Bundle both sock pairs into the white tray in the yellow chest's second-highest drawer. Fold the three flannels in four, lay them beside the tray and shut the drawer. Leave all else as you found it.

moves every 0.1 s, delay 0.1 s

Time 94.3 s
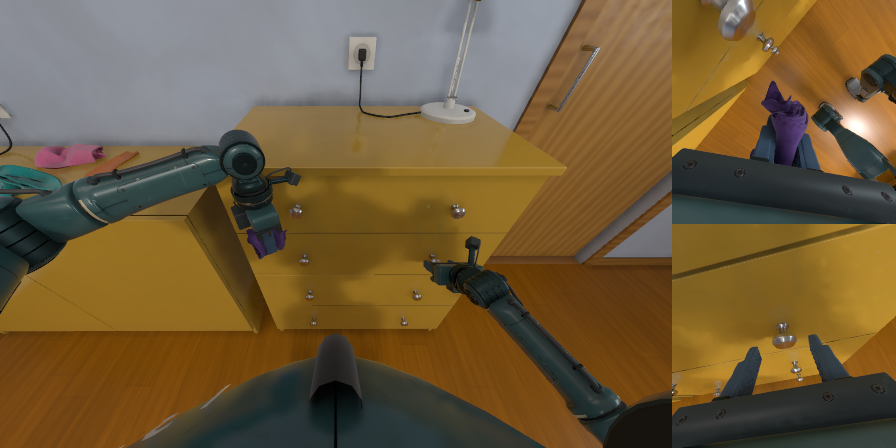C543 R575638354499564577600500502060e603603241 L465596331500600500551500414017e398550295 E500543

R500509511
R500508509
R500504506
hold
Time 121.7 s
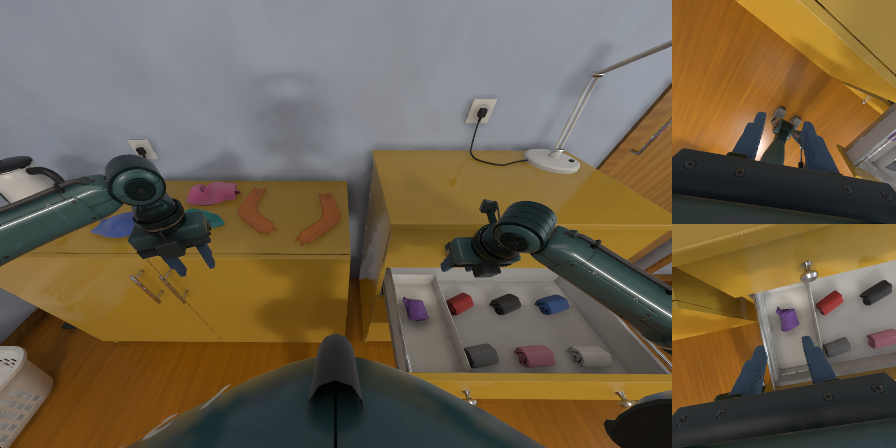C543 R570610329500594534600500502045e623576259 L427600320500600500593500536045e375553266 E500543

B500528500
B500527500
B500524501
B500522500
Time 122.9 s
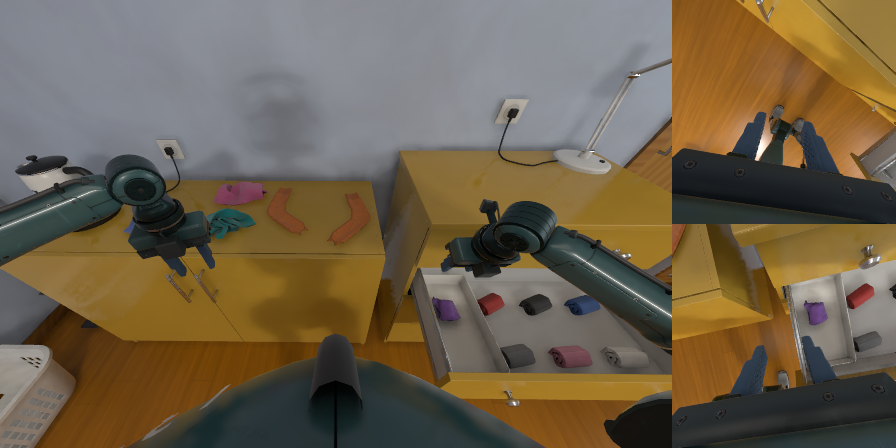C543 R570610329500594534600500502045e623576259 L427600320500600500593500536045e375553266 E500543

B502502500
B506502500
B508503500
B506502500
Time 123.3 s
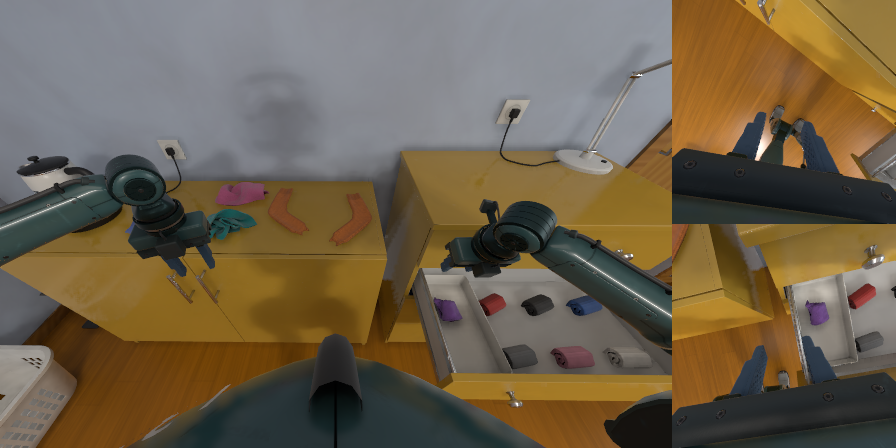C543 R570610329500594534600500502045e623576260 L427600320500600500593500536045e375553266 E500543

hold
B501501500
B502501500
B503502500
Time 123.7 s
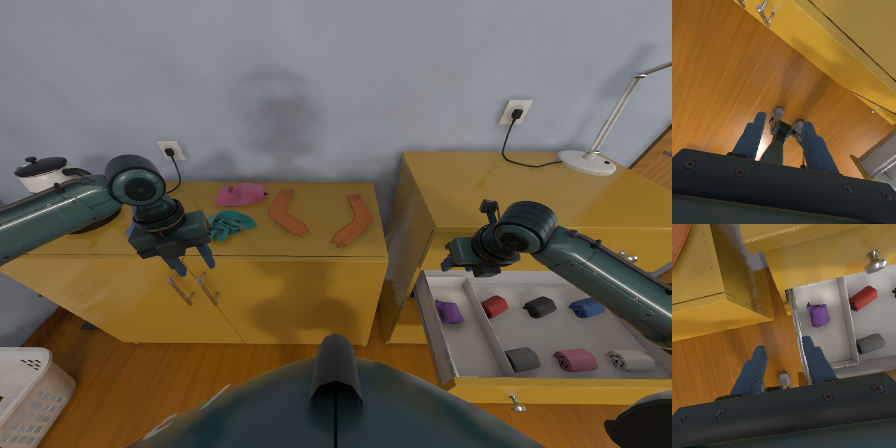C543 R570610329500594534600500502045e623576260 L427600320500600500593500536045e375553267 E500543

B504502500
B505502500
B506502500
B507503500
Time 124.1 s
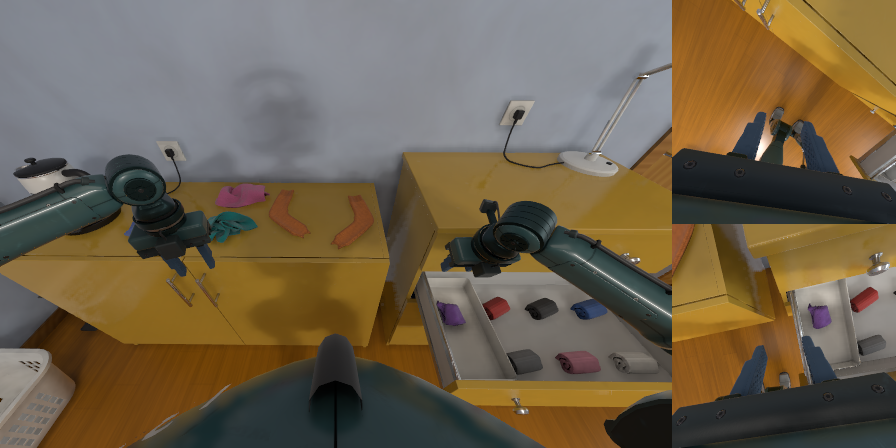C543 R570610329500594534600500502045e623576260 L427600320500600500593500536045e375553266 E500543

B508503500
B508503500
B509503500
B509504500
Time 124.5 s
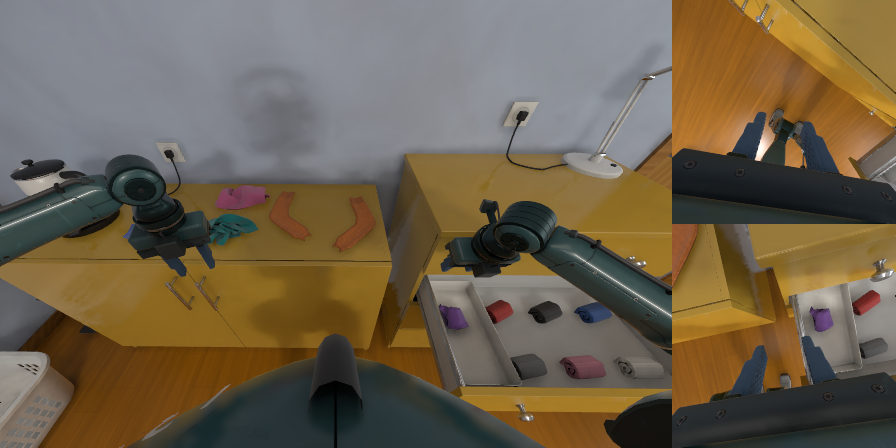C543 R570610329500594534600500502045e623576260 L427600320500600500593500536045e375553267 E500543

B510504500
B510504500
B510504500
B510504500
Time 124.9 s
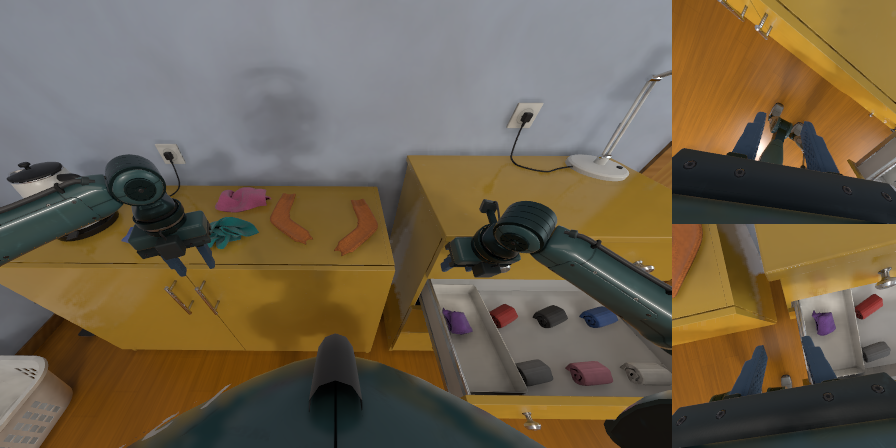C543 R570610329500594534600500502045e623576260 L427600320500600500593500536045e375553266 E500543

B510504500
B510504499
B510504499
B509504500
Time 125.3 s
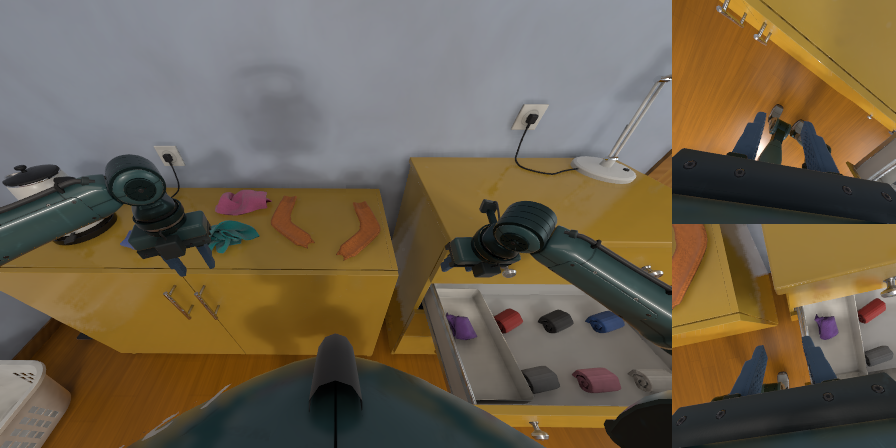C543 R570610329500594534600500502045e623576259 L427600320500600500593500536045e375553266 E500543

B509504500
B509504500
B508504500
B507503500
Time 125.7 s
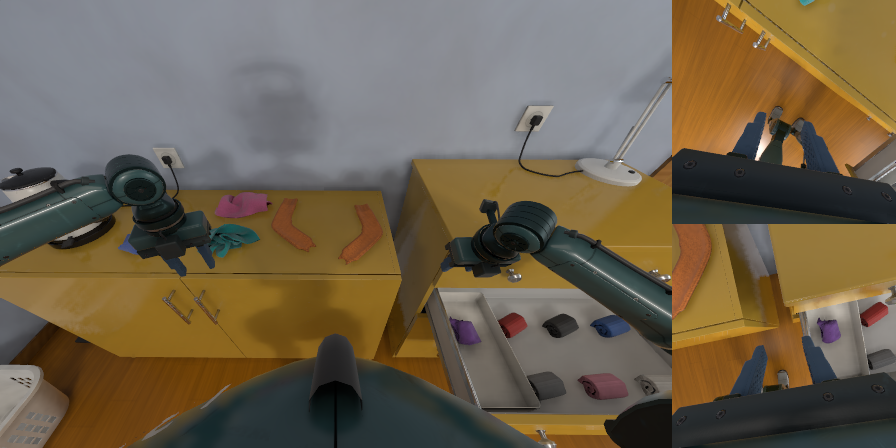C543 R570610329500594534600500502045e623576260 L427600320500600500593500536045e375553266 E500543

B507502500
B506502500
B505502500
B504502500
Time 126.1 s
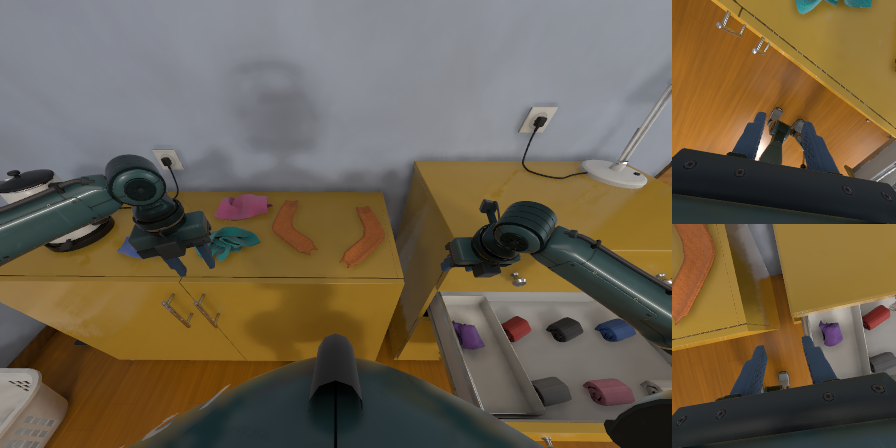C543 R570610329500594534600500502045e623576259 L427600320500600500593500536045e375553266 E500543

B504502500
hold
B501500500
hold
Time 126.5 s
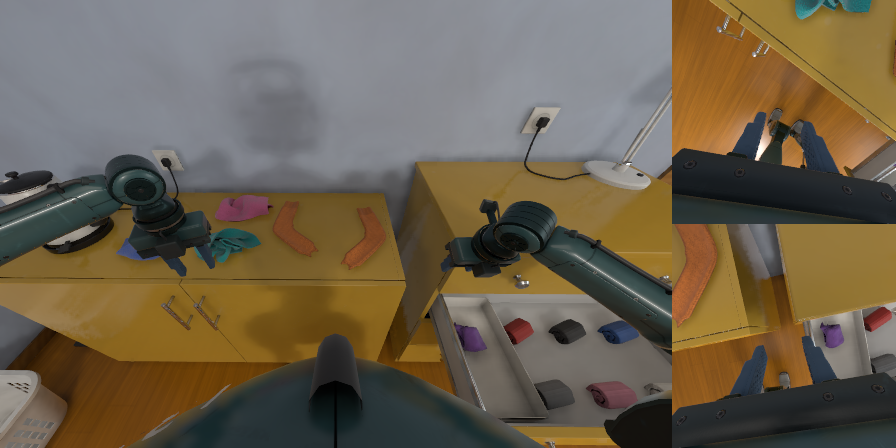C543 R570610329500594534600500502045e623576259 L427600320500600500593500536045e375553266 E500543

B501500500
B502501500
B503502500
B503502500
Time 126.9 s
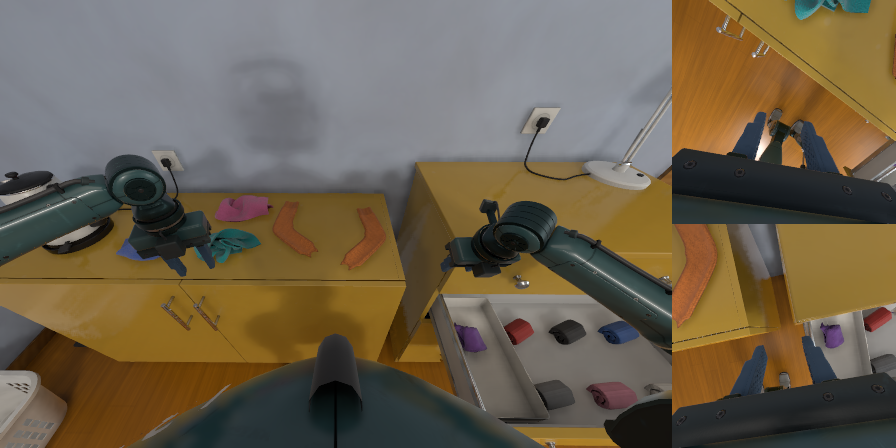C543 R570610329500594534600500502045e623576260 L427600320500600500593500536045e375553266 E500543

B504501500
B504501500
B505502500
B505502500
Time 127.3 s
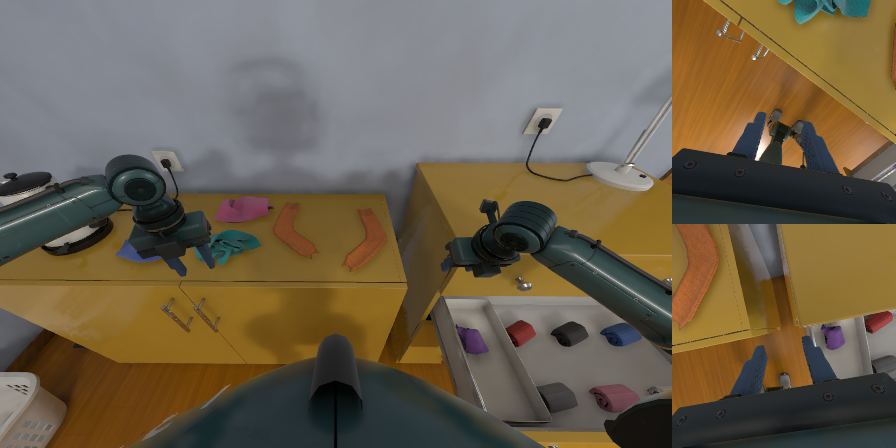C543 R570610329500594534600500502045e623576260 L427600320500600500593500536045e375553266 E500543

B505502500
B504502500
B503502500
B502501500
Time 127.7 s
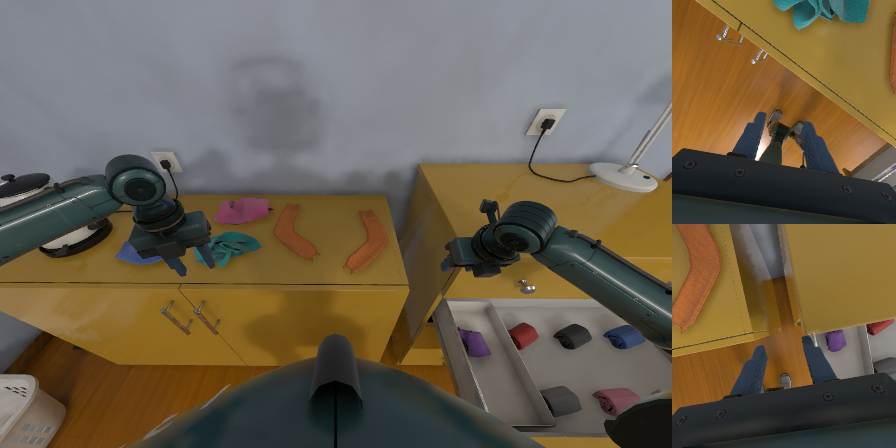C543 R570610329500594534600500502045e623576259 L427600320500600500593500536045e375553266 E500543

B502500500
hold
hold
hold
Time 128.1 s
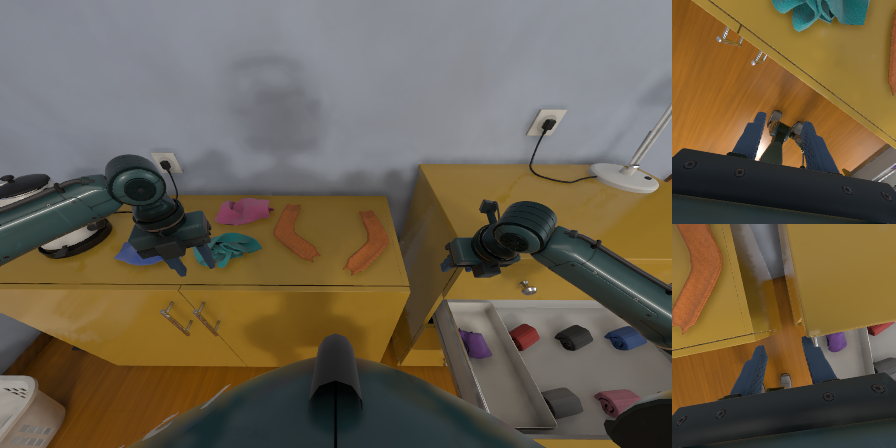C543 R570610329500594534600500502045e623576260 L427600320500600500593500536045e375553266 E500543

R500500500
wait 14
R495494497497506501500
R490489495494512503500
R487487494493514503500
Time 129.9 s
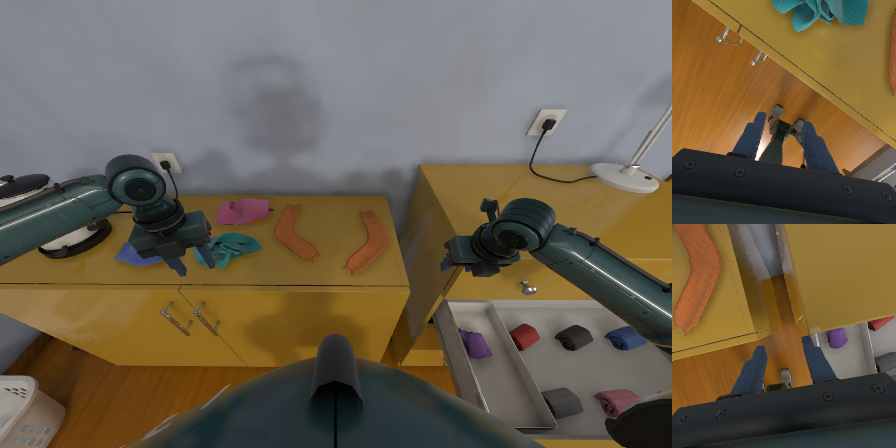C543 R568608328501595530600501493045e621577263 L427600320500600500593500536045e375553266 E500543

R487487494493514503500e489502520
R487486494493514503500e492495521
R487486494493514503500e494492520
R487487494493514504500e494491519
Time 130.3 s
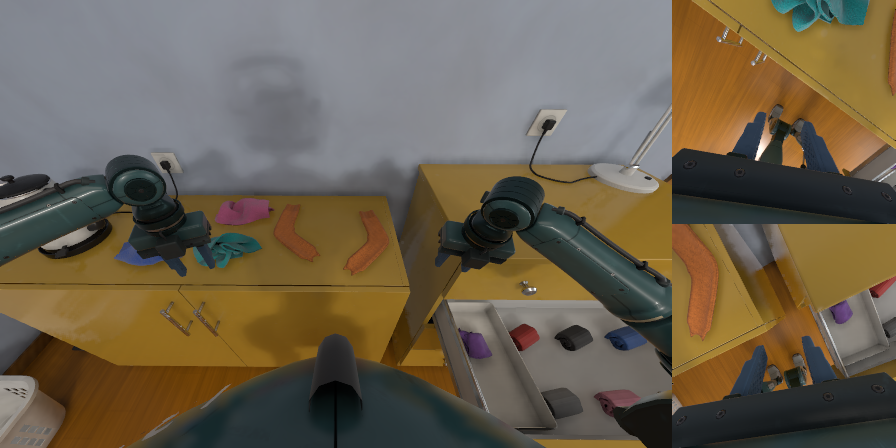C543 R563603325502598522597503475045e617577269 L427600320500600500593500536045e375553266 E500543

R487487494493514504500e494490518
R487486493493514503500e494490518
R487487494494513503500e494490516
R492492496496508502500e497493509
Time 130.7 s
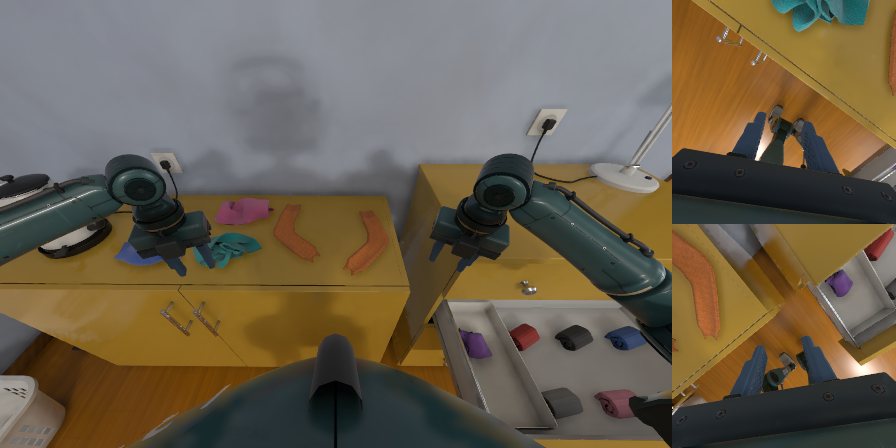C543 R558597322501599511589504455045e615573277 L427600320500600500593500536045e375553266 E500543

hold
hold
hold
B504502500
B514507500
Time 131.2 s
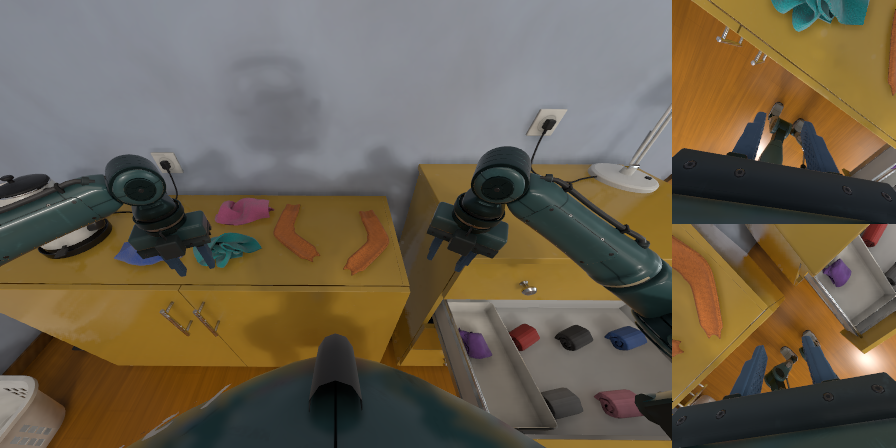C543 R556596322500600509587504451045e614571279 L427600320500600500593500536045e375553266 E500543

B525513500
B529515500
B521511500
hold
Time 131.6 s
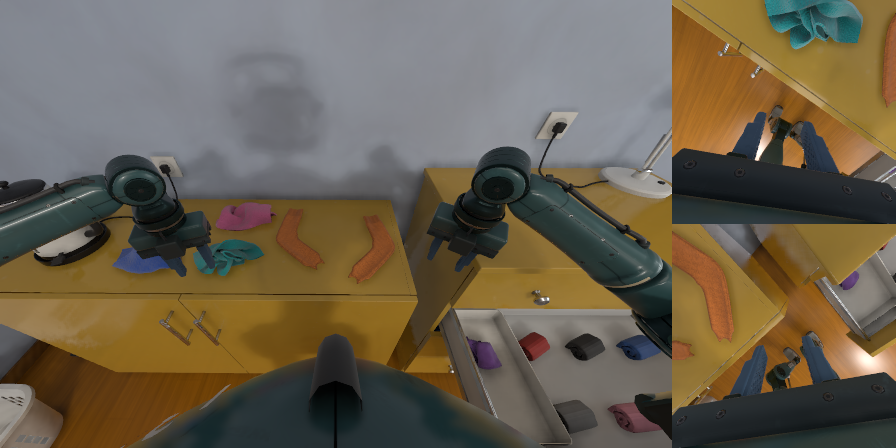C543 R556596322500600509587504451045e614571279 L428601320500600500593500536045e375553266 E500543

B501500500
hold
B502501500
B504502500
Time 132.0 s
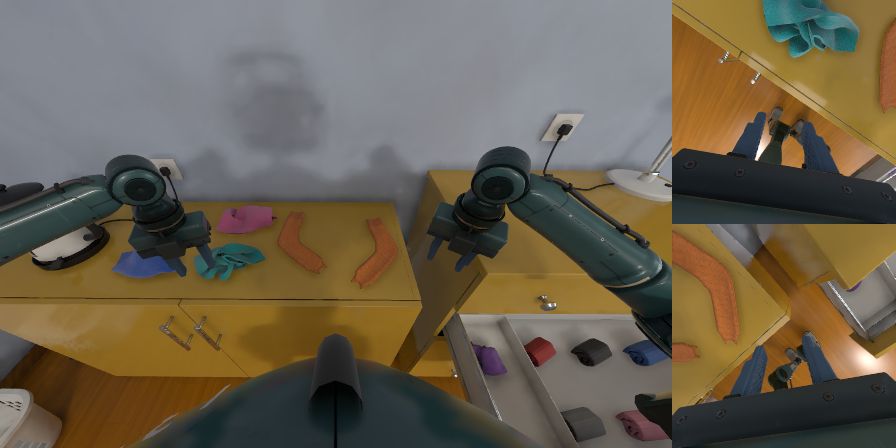C543 R556596322500600509587504451045e614571280 L427600320500600500593500536045e375553266 E500543

B505503500
B505503500
B506503500
B507503500
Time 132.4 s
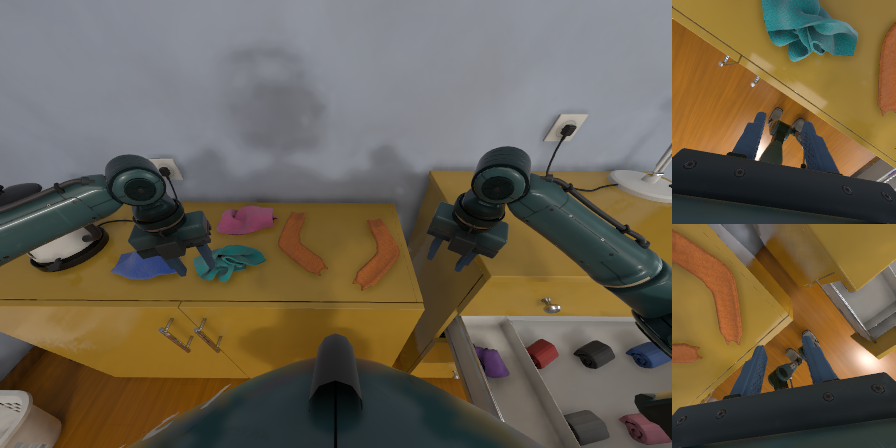C543 R556596322500600509587504451045e614571279 L427600320500600500593500536045e375553266 E500543

B508504500
B508504500
B509505500
B509505500
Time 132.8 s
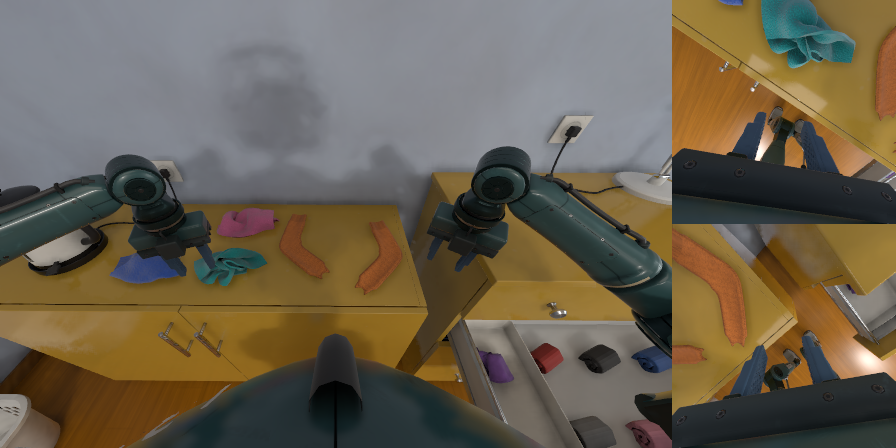C543 R556596322500600509587504451045e614571279 L427600320500600500593500536045e375553266 E500543

B509505500
B509505500
B510505500
B510505500
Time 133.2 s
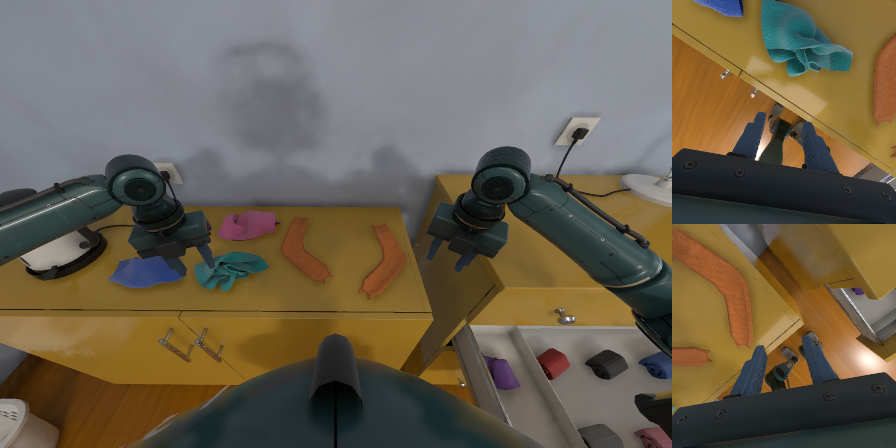C543 R556596322500600509587504451045e614571279 L427600320500600500593500536045e375553266 E500543

B510505500
B509505500
B509504500
B509504500
